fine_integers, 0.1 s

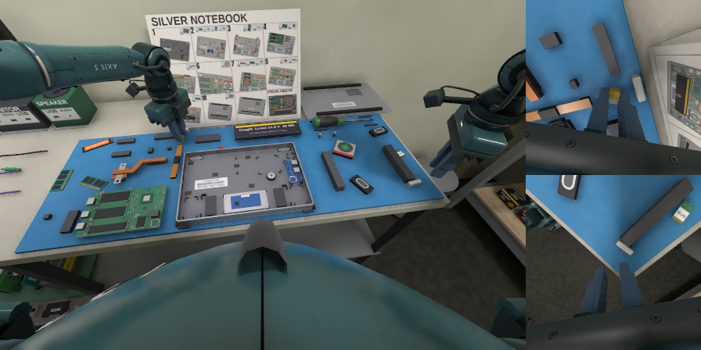R 398 -372 98, 0 0 -100, 92 -39 0, 17. L 586 240 27, 0 -1 -100, 91 -42 0, 13. Base. Head 0 52. Camera 105 0 442, 62 0 -78, 0 -100 0
39769,-37203,9848,-26170,-17323,13,1734,58631,24030,2682,26434,16910,-93,1283,0,0,0,-16,8989

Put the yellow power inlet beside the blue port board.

39765,-37207,9850,-26171,-17323,12,1734,58631,23930,4182,26431,16910,-95,0,0,7,3,-21,8984
